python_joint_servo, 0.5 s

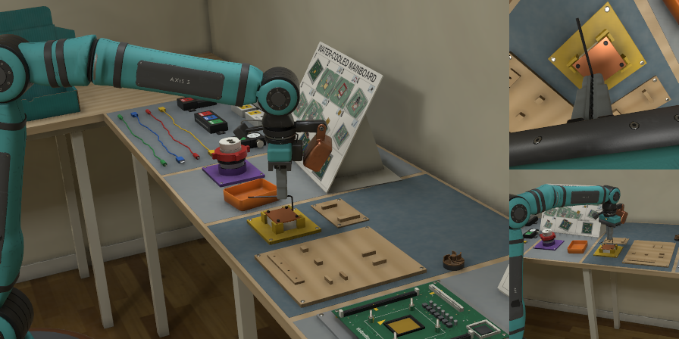R joints -36 8 96 3 78 2, 595 397 80, -6 2 -100, -54 84 5, 2. Camera 1596 -920 763, -59 73 -35, 79 60 -8
arm.servo_j([-0.621, 0.140, 1.674, 0.053, 1.364, 0.037])
arm.gripper.move(0.002)

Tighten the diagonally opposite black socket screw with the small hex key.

arm.servo_j([-0.655, 0.062, 1.769, 0.040, 1.369, -0.362])
arm.gripper.move(0.000)
